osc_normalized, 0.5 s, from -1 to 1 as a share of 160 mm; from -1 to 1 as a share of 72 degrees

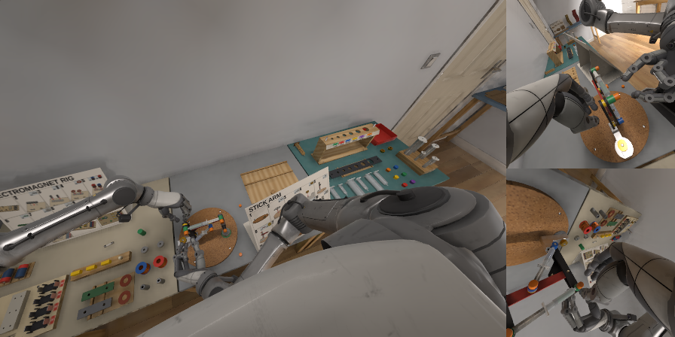R 360 117 216, 100 -5 -4, 3 87 -50, 26, tips 15 30 135, 26 71 135, 7 72 135, -11 44 71. L 470 127 214, -21 1 -98, 6 100 0, 11, tips 16 -37 134, 25 -64 135, 7 -64 135, -11 -65 131. Base. Head -24 52. Camera 125 -28 856, 56 -25 -79, -41 -91 0

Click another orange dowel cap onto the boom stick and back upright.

[0.154, -0.377, 0.399, 0.047, 0.250, 0.017, 0.79, 0.007, 0.071, -0.019, -0.008, -0.039, -0.012, 0.000, -0.034, -0.014, 0.000, 0.002, -0.012, 0.000, -0.002, 0.000, 0.000, 0.000, 0.000, 0.79, 0.000, 0.000, 0.000, 0.000, 0.000, 0.000, 0.000, 0.000, 0.000, 0.000, 0.000, 0.000, 0.000, 0.000, 0.000, 0.000, 0.000]
